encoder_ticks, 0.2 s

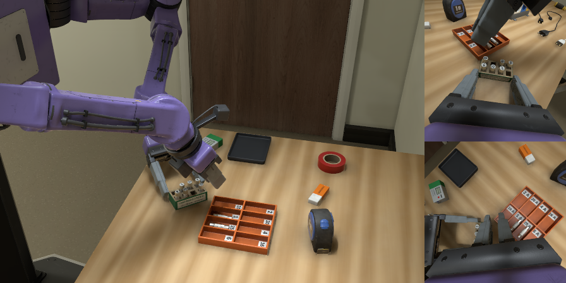R joints 107 16 57 86 101 40 -11, 571 48 872, 24 45 -86, 88 -48 0, 17. L joints 78 55 69 124 -5 37 67, 491 62 821, 63 -56 -54, -66 -75 0, 72. Torso joints 700. Camera 877 -688 1486, -32 77 -55, 93 38 -1
3270,2225,2700,3029,3192,2498,1928,17,2937,2672,2831,3456,1996,2468,2809,72,700

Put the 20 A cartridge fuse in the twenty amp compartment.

3143,2319,2828,3028,3288,2526,1529,17,2937,2672,2831,3456,1996,2467,2809,62,700
